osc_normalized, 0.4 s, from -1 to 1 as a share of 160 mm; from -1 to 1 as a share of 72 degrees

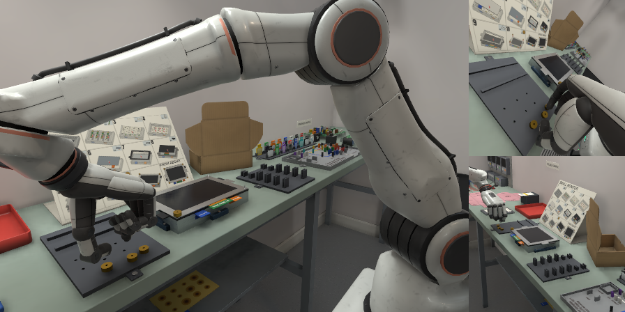R 487 346 46, 0 -4 -100, 32 -95 4, 15, tips 24 41 154, 25 92 157, 9 62 105, -14 57 94, -31 56 85. Base. Camera 11 531 339, 66 -71 -25, -73 -68 -2

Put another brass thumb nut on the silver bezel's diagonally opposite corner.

[-0.017, 0.093, -0.034, -0.002, 0.006, 0.137, 0.78, 0.000, 0.000, 0.000, 0.000, 0.000, 0.000, 0.000, 0.000, 0.000, 0.000, 0.000, 0.000, 0.000, 0.000, 0.000, 0.000, 0.000, 0.000]
